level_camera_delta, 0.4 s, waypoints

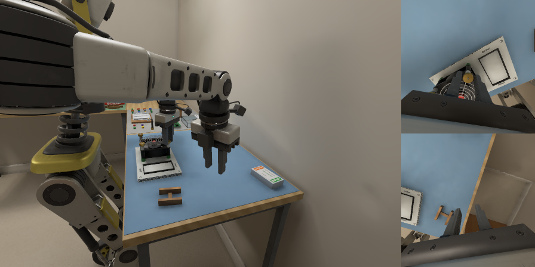R 49 247 413, 10 99 12, 77 0 -64, 31. L -122 303 698, -1 100 0, -39 0 -92, 28. Base. Camera 399, 2 36 93, 100 -5 0

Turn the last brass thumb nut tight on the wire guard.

R500500500 L500500500501468500500 B500500500
